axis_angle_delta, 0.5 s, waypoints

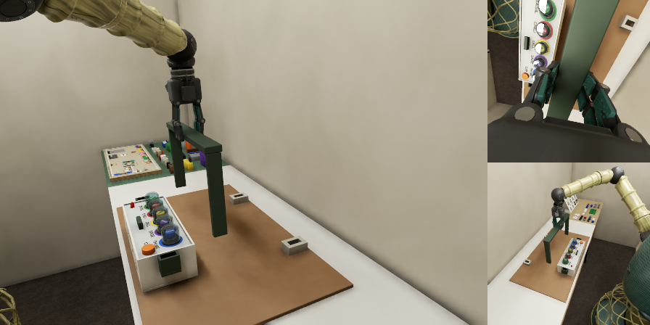R 730 -199 350, 1 -1 -100, 100 -7 1, 43. Base. Camera 435 -1068 538, 45 84 -30, 87 -48 -5

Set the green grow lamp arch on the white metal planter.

position: -12.2 0.8 1.5; rotation: 0.24 0.95 0.22 0.5; gripper: 3.3
base: 0.0 0.0 0.0
